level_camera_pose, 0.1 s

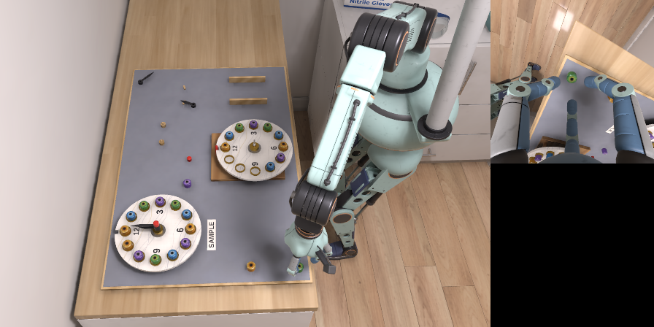R 139 1053 494, 0 100 -1, -100 0 3, 44, tips 0 -30 146, 26 15 146, -26 15 146. Base. Camera 1126, 0 81 59, 100 0 0
R535763373500600499400500503044t500500500i500500500m500500500 B500500500

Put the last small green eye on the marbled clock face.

R535765374500600499400500503038t500505500i496498500m504498500
